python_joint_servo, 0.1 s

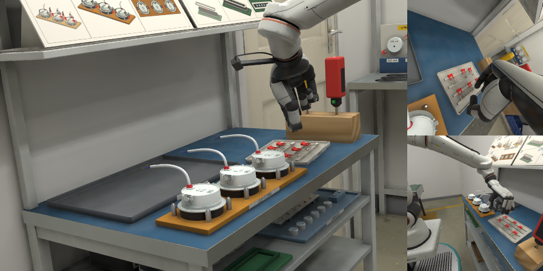R joints -4 0 110 -60 69 47, 579 -80 76, -15 -13 -98, 69 -72 -1, 11, tips 24 43 155, 25 90 157, 9 62 105, -14 57 94, -31 56 85. Torso joints 288. Base. Camera -223 966 372, 72 -66 -22, -69 -72 -9
arm.servo_j([-0.078, 0.006, 1.927, -1.043, 1.199, 0.821])
arm.gripper.move(0.011)
arm.move_thumb(0.024, 0.043, 0.155)
arm.move_index(0.025, 0.090, 0.157)
arm.move_middle(0.009, 0.062, 0.105)
arm.move_ring(-0.014, 0.057, 0.094)
arm.move_little(-0.031, 0.056, 0.085)
torso.move(0.288)
base.move(0.000, 0.000, 0.000)

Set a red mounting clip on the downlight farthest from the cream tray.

arm.servo_j([-0.069, 0.085, 1.872, -1.118, 1.304, 0.939])
arm.move_thumb(0.024, 0.044, 0.154)
arm.move_index(0.025, 0.089, 0.157)
arm.move_middle(0.009, 0.062, 0.106)
arm.move_ring(-0.014, 0.058, 0.093)
arm.move_little(-0.030, 0.056, 0.085)
